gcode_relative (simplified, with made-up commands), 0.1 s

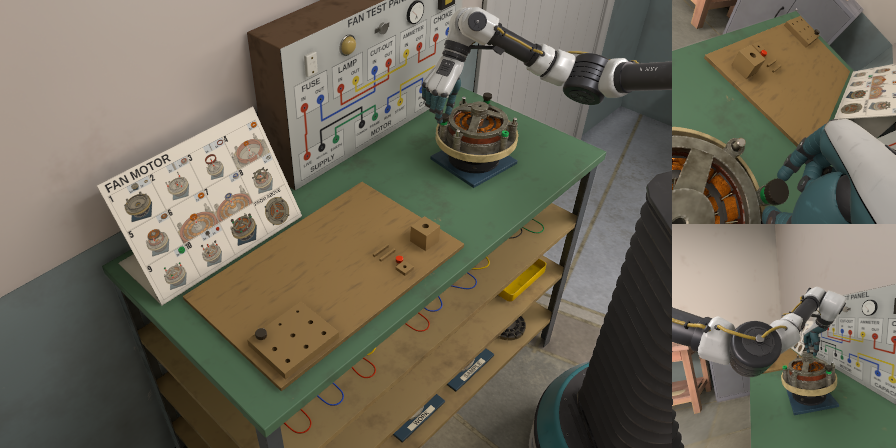R 510 -484 157, 0 0 -100, 65 76 0, 15, tips 15 26 124, 15 68 125, 6 44 74, -9 40 66, -21 39 60. Base. Camera 834 935 1098, -2 -74 -67, -100 6 -4

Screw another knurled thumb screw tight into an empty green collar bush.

G91 G1 X0.0 Y0.0 Z0.0 A0.0 B0.0 C0.0 S10.0
